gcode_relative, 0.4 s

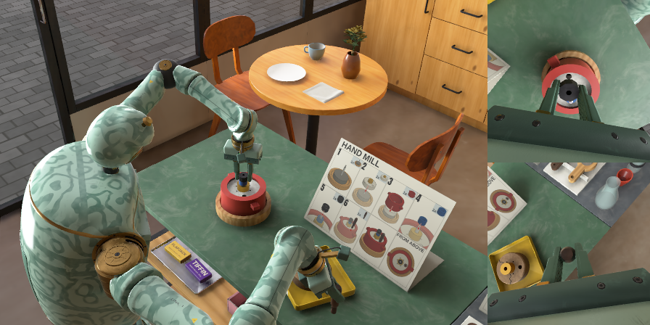R 579 -339 990, 54 -12 -83, -20 -98 1, 21. L 508 210 946, 2 -1 -100, -84 54 -2, 30. Base. Camera 115 -1107 2034, 23 77 -60, 96 -29 0

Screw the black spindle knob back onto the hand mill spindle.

T1 G91 G1 X0.0 Y0.0 Z0.0 A0.0 B0.0 C0.0 S0.0
T2 G91 G1 X10.8 Y40.2 Z-8.2 A-0.2 B0.0 C35.5 S20.2
